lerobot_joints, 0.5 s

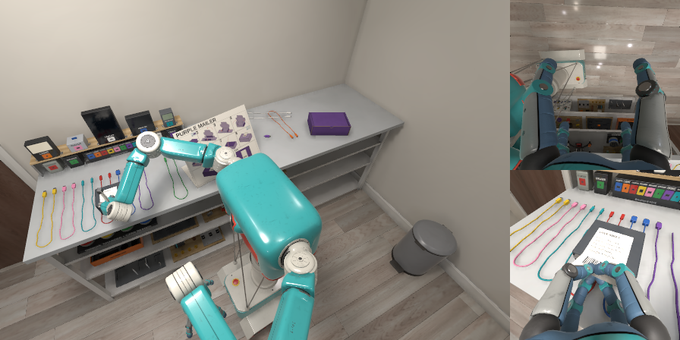R joints 104 58 -107 94 -123 99 82, 580 -425 90, 31 -80 -51, -79 9 -61, 0, tips 0 -7 122, 6 0 121, 0 6 122, -5 0 121. L joints 98 65 -59 121 114 -101 -56, 366 196 166, -1 1 -100, 73 68 0, 126, tips 0 73 123, 73 0 123, 0 -73 124, -73 0 123. Torso joints 297. Base. Camera 319 449 973, -34 -60 -73, -87 50 0
{"right_j1.pos": 103.9, "right_j2.pos": 58.5, "right_j3.pos": -106.8, "right_j4.pos": 94.0, "right_j5.pos": -123.0, "right_j6.pos": 98.9, "right_j7.pos": 81.6, "right_grip.pos": 0, "right_thumb_x.pos": 0.0, "right_thumb_y.pos": -6.9, "right_thumb_z.pos": 122.3, "right_index_x.pos": 6.0, "right_index_y.pos": 0.0, "right_index_z.pos": 120.6, "right_middle_x.pos": 0.0, "right_middle_y.pos": 6.2, "right_middle_z.pos": 122.0, "right_ring_x.pos": -4.9, "right_ring_y.pos": 0.0, "right_ring_z.pos": 121.3, "left_j1.pos": 98.1, "left_j2.pos": 65.5, "left_j3.pos": -58.6, "left_j4.pos": 121.2, "left_j5.pos": 113.5, "left_j6.pos": -100.5, "left_j7.pos": -56.2, "left_grip.pos": 100, "left_thumb_x.pos": 0.0, "left_thumb_y.pos": 73.0, "left_thumb_z.pos": 123.2, "left_index_x.pos": 72.8, "left_index_y.pos": 0.0, "left_index_z.pos": 123.0, "left_middle_x.pos": 0.0, "left_middle_y.pos": -72.6, "left_middle_z.pos": 123.6, "left_ring_x.pos": -72.6, "left_ring_y.pos": 0.0, "left_ring_z.pos": 123.4, "t1.pos": 296.9, "forward.pos": 0.0, "left.pos": 0.0, "turn_left.pos": 0.0}

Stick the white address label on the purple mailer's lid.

{"right_j1.pos": 108.2, "right_j2.pos": 61.7, "right_j3.pos": -105.0, "right_j4.pos": 94.5, "right_j5.pos": -120.6, "right_j6.pos": 100.5, "right_j7.pos": 75.8, "right_grip.pos": 0, "right_thumb_x.pos": 0.0, "right_thumb_y.pos": 20.4, "right_thumb_z.pos": 99.6, "right_index_x.pos": -25.2, "right_index_y.pos": 0.0, "right_index_z.pos": 90.5, "right_middle_x.pos": 0.0, "right_middle_y.pos": -29.9, "right_middle_z.pos": 86.0, "right_ring_x.pos": 28.2, "right_ring_y.pos": 0.0, "right_ring_z.pos": 88.2, "left_j1.pos": 98.1, "left_j2.pos": 65.5, "left_j3.pos": -58.6, "left_j4.pos": 121.2, "left_j5.pos": 113.5, "left_j6.pos": -100.5, "left_j7.pos": -56.2, "left_grip.pos": 100, "left_thumb_x.pos": 0.0, "left_thumb_y.pos": 72.9, "left_thumb_z.pos": 123.3, "left_index_x.pos": 72.8, "left_index_y.pos": 0.0, "left_index_z.pos": 123.1, "left_middle_x.pos": 0.0, "left_middle_y.pos": -72.5, "left_middle_z.pos": 123.7, "left_ring_x.pos": -72.6, "left_ring_y.pos": 0.0, "left_ring_z.pos": 123.5, "t1.pos": 297.0, "forward.pos": -0.1, "left.pos": 0.0, "turn_left.pos": 0.0}
